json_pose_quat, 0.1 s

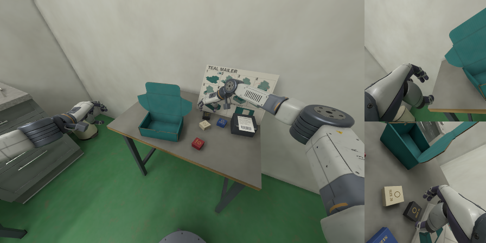R 735 -164 878, 30 -9 -95, 28 96 0, 67, tips 15 5 124, 24 88 125, 6 88 125, -10 40 67, -22 39 60. L 568 370 973, 55 -12 -82, -83 1 -56, 43, tips 15 -18 125, 24 -76 126, 6 -76 126, -10 -40 67, -22 -39 59. Base. Head 0 43. Camera 133 -1 1342, 73 0 -68, -1 -100 0
{"right": {"position": [0.735, -0.164, 0.878], "rotation": [0.155, 0.141, 0.978, -0.025], "gripper": 0.067, "thumb": [0.015, 0.005, 0.124], "index": [0.024, 0.088, 0.125], "middle": [0.006, 0.088, 0.125], "ring": [-0.010, 0.040, 0.067], "little": [-0.022, 0.039, 0.060]}, "left": {"position": [0.568, 0.370, 0.973], "rotation": [0.164, -0.660, 0.690, -0.247], "gripper": 0.043, "thumb": [0.015, -0.018, 0.125], "index": [0.024, -0.076, 0.126], "middle": [0.006, -0.076, 0.126], "ring": [-0.010, -0.040, 0.067], "little": [-0.022, -0.039, 0.059]}, "base": [0.000, 0.000, 0.000], "head": [-0.007, 0.753]}

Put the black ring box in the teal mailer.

{"right": {"position": [0.736, -0.164, 0.857], "gripper": 0.064, "thumb": [0.016, 0.009, 0.124], "index": [0.023, 0.085, 0.125], "middle": [0.006, 0.087, 0.125], "ring": [-0.010, 0.040, 0.066], "little": [-0.021, 0.039, 0.059]}, "left": {"position": [0.568, 0.371, 0.973], "middle": [0.006, -0.077, 0.126], "ring": [-0.010, -0.041, 0.067], "little": [-0.021, -0.039, 0.059]}}
